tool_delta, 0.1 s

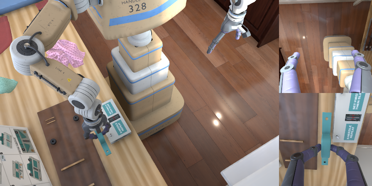R -169 949 363, 0 100 -1, 88 1 48, 16, tips 0 -16 145, 0 16 146. L 341 806 704, 0 100 0, -87 0 -50, 126, tips 0 75 146, 0 -74 147. Base. Camera 1778, -1 86 50, 100 1 0

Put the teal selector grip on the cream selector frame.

R541533499499501499485t500520491i500471485 L500500500500500500500 B500500500
